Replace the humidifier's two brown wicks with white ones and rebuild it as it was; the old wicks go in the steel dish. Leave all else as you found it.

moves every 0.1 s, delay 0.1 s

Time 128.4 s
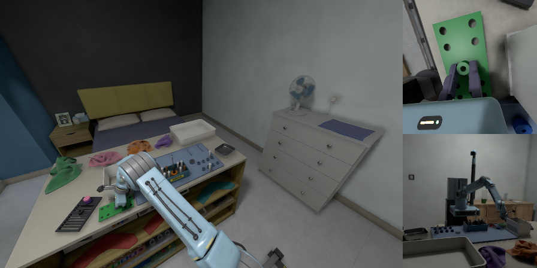C530 R383677363457587474449500586021e450581332

hold
hold
R500503500501500500512
hold
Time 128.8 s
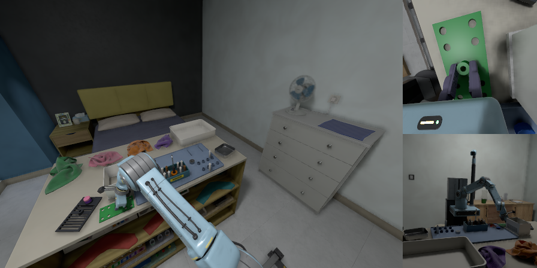C530 R383678363457587475449500586022e449582332

hold
hold
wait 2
R500497503
R501493506
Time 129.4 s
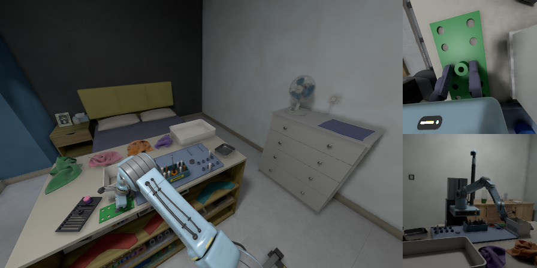C530 R383678363457587475449499586033e449582332

R506484508
R513475510500499500493
R520470515500500499500
R525473521501500497500
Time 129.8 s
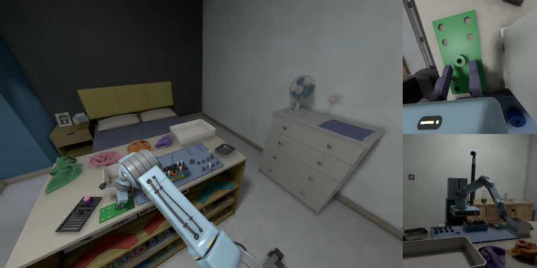C530 R387670367457587475448499586027e454575333

R528477527503500495500
R530479531504500493500
R532481533505501491500
R533483533506501491500
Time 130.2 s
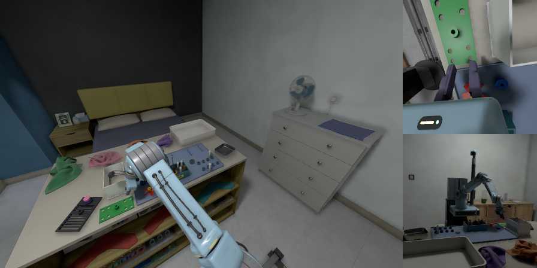C530 R400660379465591479449500586026e459570334

R533484534506500491500
R532485534505500490500
R532485534506500490500
R533486534506501490500
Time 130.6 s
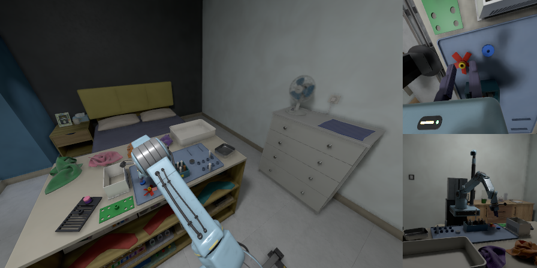C530 R414653394478597487449500586026e462569336

R534486535506501490500
R533489535505500491500
R533491535505500491500
R533495535505501492500
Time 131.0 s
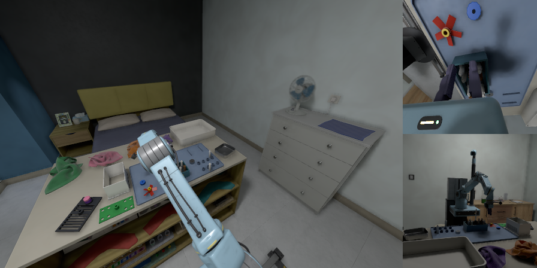C530 R429647409492600496450500587026e464572341

R528501530504501494500
R522508523502500496500
R513510513
R506510506
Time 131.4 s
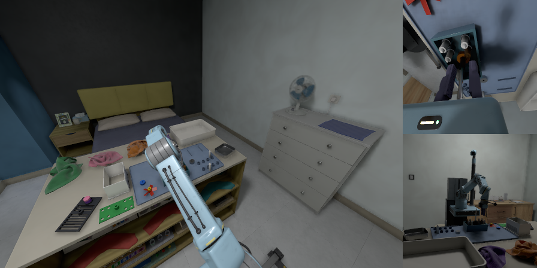C530 R440648421500600500451500587026e467577347

R501506501
hold
R500500500
hold
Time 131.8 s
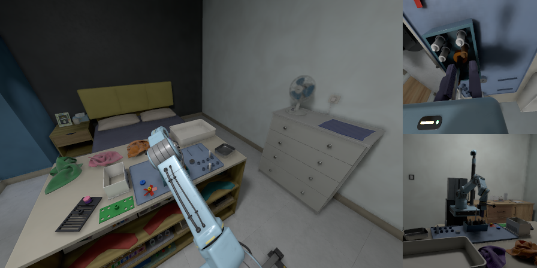C530 R441651422500600500451500587026e467577348

hold
R500504500
R500509500
R500516500
R501522499
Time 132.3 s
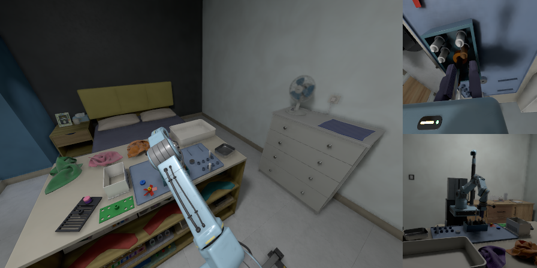C530 R441653422500600500450500587026e467579348

R501523500
R500519500
R501513498
R502508496
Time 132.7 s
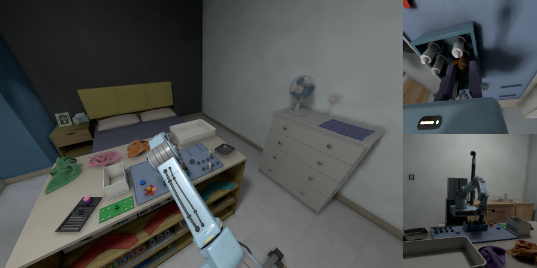C530 R441662421500600500451500587026e466582349

hold
hold
hold
R501500499500500500484
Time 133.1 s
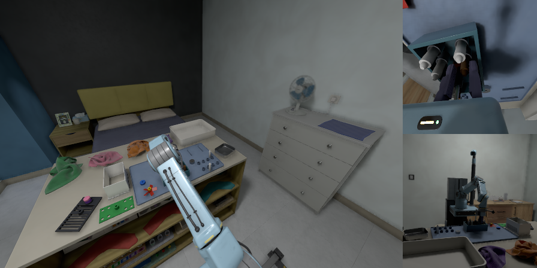C530 R441663421500600500450500587026e465582349

hold
R500500500
hold
hold
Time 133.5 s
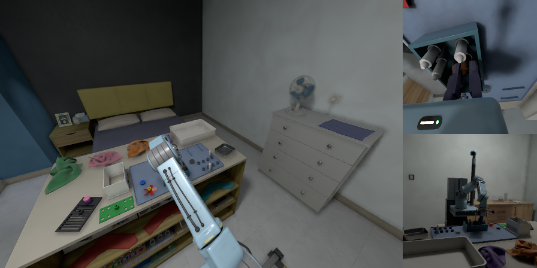C530 R442663420500600500450500587015e465581349

hold
R500500500500500500494
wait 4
R500497500
R500493500
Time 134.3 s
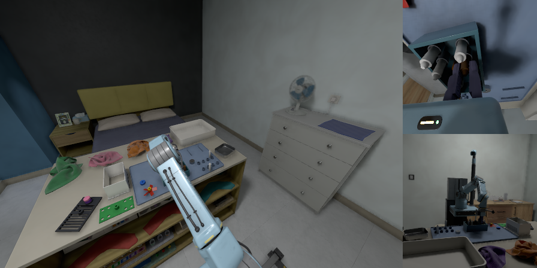C530 R442663420500600500450500587015e465581349

R500489500
R500486500
R500485500
R500482500
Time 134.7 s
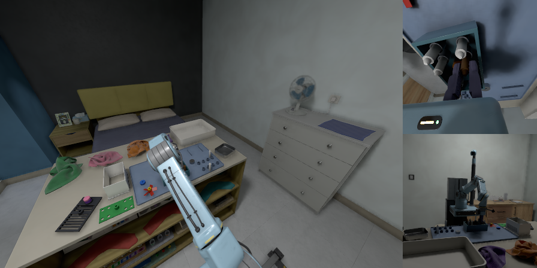C530 R442660420500600500450500587015e466579348

R500479500
R500477500
R500474500
R500471500
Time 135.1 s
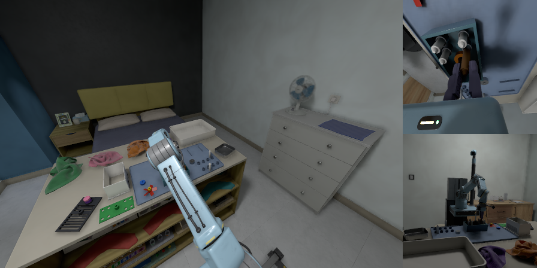C530 R442651420500600500450500587015e467575346

R501462500500501500500
R502455501500503500500
R506450503500505500500
R511451505500507500500
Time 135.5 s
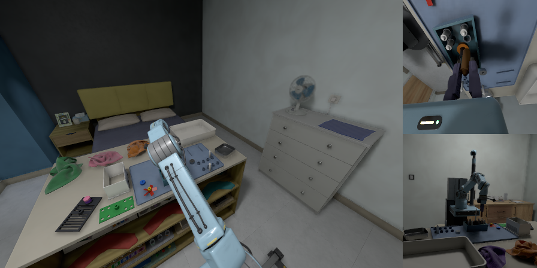C530 R442633421500600501453499588015e471570345

R519457509499508500500
R526467513500509500500
R535484517500509500500
R540500519500509500500
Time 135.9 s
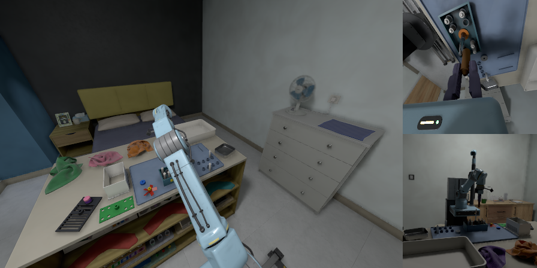C530 R452616425500600501465499594015e477567348

R542515521500509500500
R541525520500510500500
R540530519500510500500
R538532518500510500500e510514515
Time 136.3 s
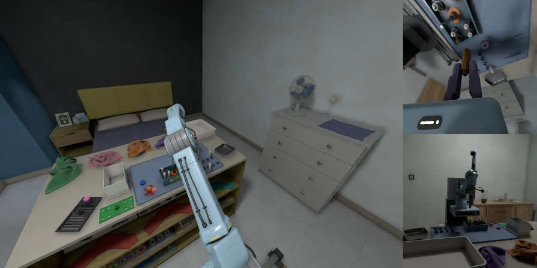C530 R470624434500600500478500598015e484570354

R537534518500510500500
R536535518501510500500
R535536517501509500500
R533537515500508500500
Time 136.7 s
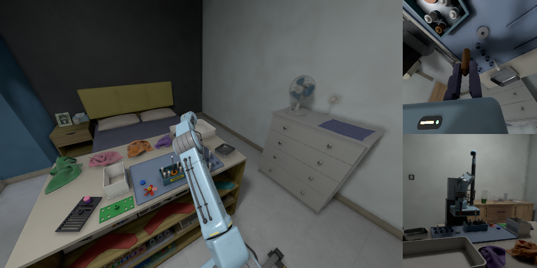C530 R486638441500600501493499600015e489578361

R526536512500506500500
R520533509500503500500
R510523505500501500500
R505515502
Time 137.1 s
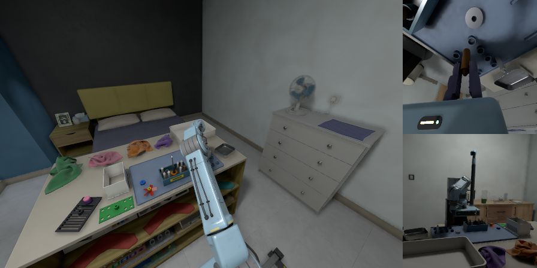C530 R496653446500600500500500600015e494586367

R501507501
hold
hold
hold
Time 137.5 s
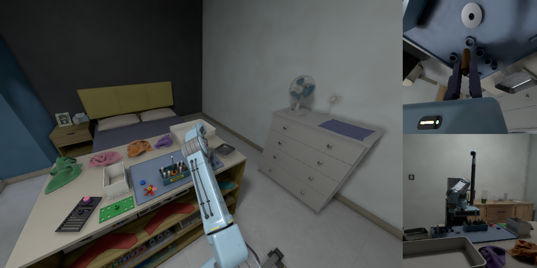C530 R497656447500600500501500600015e494587367

hold
B500495500
B500484500
B501471500
B501460500
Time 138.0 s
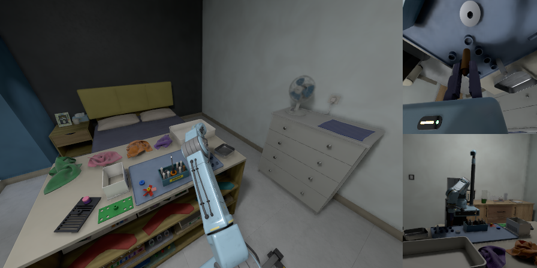C530 R497656447500600500501500600015e495587368

B500451501
B500445501
B500439500
B500437500
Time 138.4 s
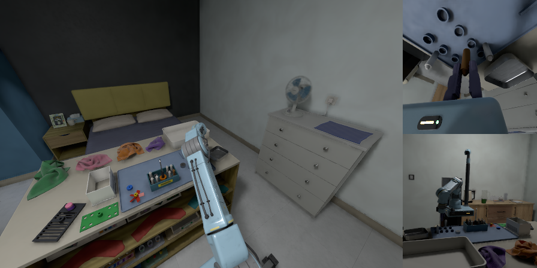C530 R497656447500600500501500600015e497587369

B500438501
B500440501
B500444500
B500452500
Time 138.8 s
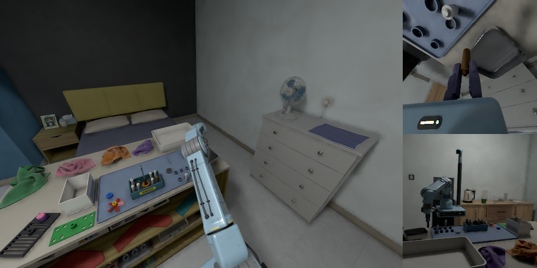C530 R496656447500600500501500600015e496587368

B500460500
B500470500
B500482500
hold
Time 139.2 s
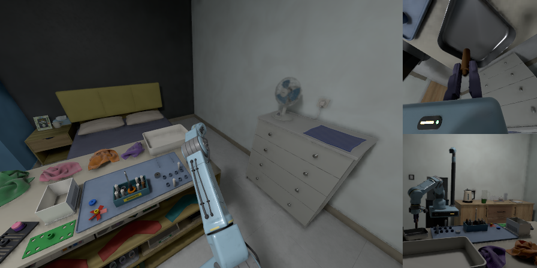C530 R496656447500600500501500600015e494587367

hold
hold
hold
hold
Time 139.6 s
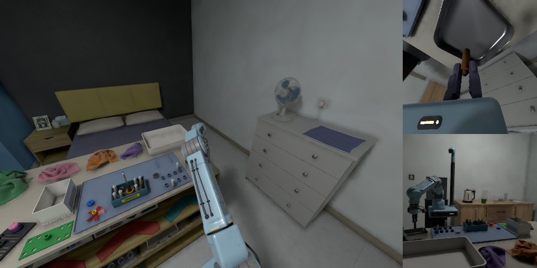C530 R496656447500600500501500600015e494587367

hold
R502503501
R504507503
R504515503
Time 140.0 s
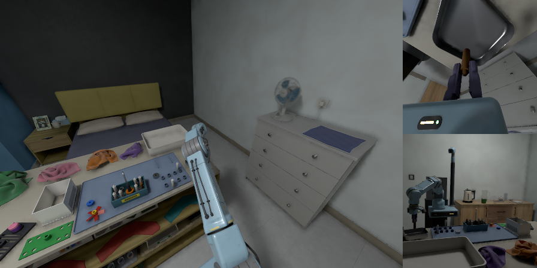C530 R497657447500600500501500600015e494588368

R503521502
R501521501
R501518501
R500514500
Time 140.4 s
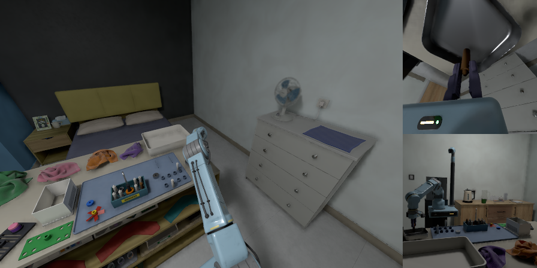C530 R498666448500600500501500600015e494592369

R499511500500500500508
R494506500
R488504500
R483505500500500500506
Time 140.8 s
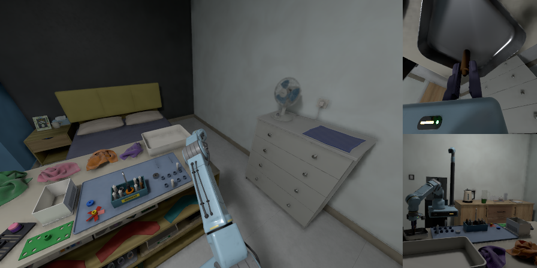C530 R496668448500600500501500600016e493594370

R482506500
R482507500
R483509500
R484511500
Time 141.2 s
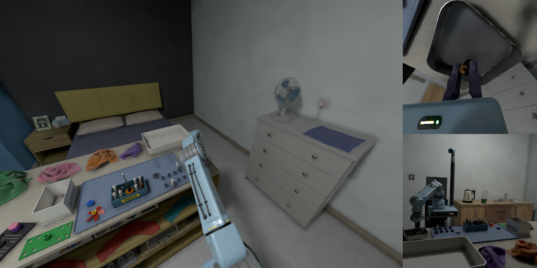C530 R488670448500600500501500600016e490597370

R486514500
R489515500
R492516500
R495514500
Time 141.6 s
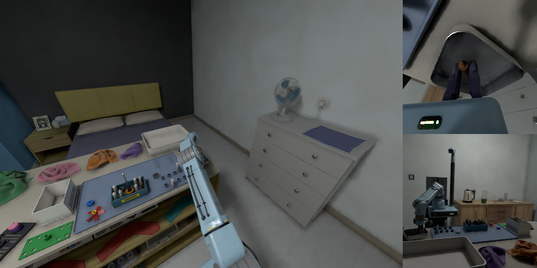C530 R483676448500600500501500600016e488602370

R497511500
R498506500
hold
hold
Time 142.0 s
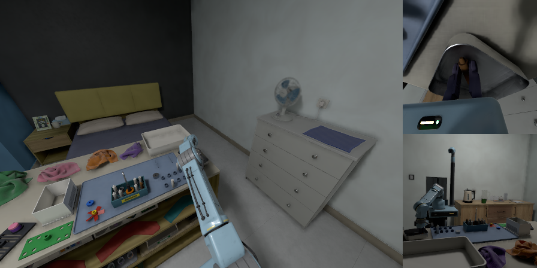C530 R483679448500600500501500600015e487604370

hold
R500500500500500501511
hold
R500500500500500500500
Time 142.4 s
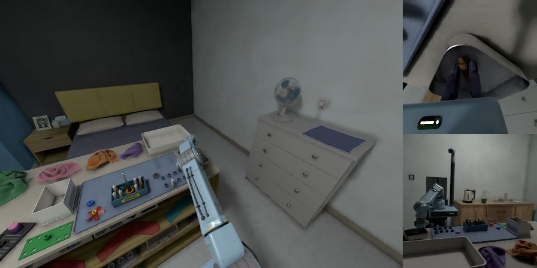C530 R482679448500600500501500600026e487604370

hold
hold
hold
hold
R500497503
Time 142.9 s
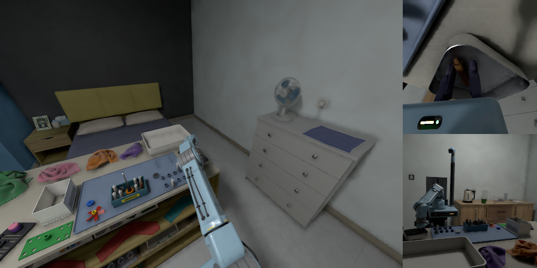C530 R482679448500600500501500600026e487604370

R500494505
R501490503
R500486501
R500481500
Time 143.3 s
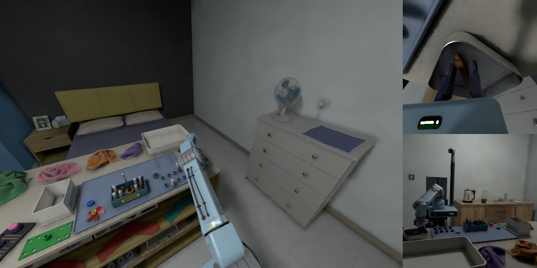C530 R483675449500600500501500600026e488603371

R499476499
R496474492500499500500
R492474485500497500500
R486475475500493500500
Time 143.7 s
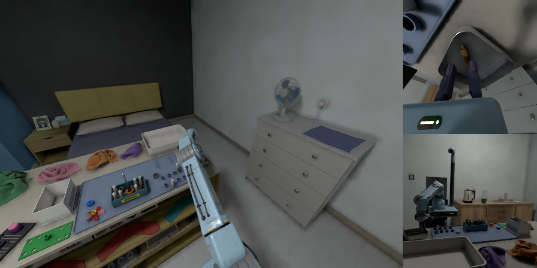C530 R481664446500600500499500600026e486594367

R482478468500490500500
R480481463500488500500
R479484462499488500500
R479485462499488499500
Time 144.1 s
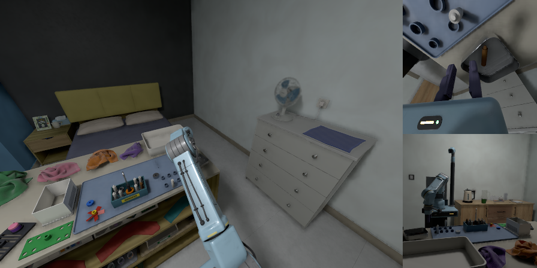C530 R472656431499600500482500598026e479576355

R479487463500487499500
R479488462500487500500
R479490462499487500500
R479493461499488500500
